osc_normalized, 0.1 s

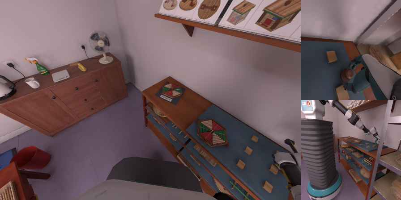R 237 -775 850, 0 0 -100, -5 -100 0, 50, tips 15 14 124, 24 80 125, 6 79 125, -10 40 66, -21 39 60. Base. Camera 67 2 1559, 65 8 -75, 12 -99 0

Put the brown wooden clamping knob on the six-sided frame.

[0.000, 0.000, 0.000, 0.000, 0.000, 0.000, 0.14, 0.000, 0.016, 0.000, 0.000, -0.016, 0.000, 0.000, -0.016, 0.000, 0.000, 0.000, 0.000, 0.000, 0.000, 0.000, 0.000, 0.000, 0.000]
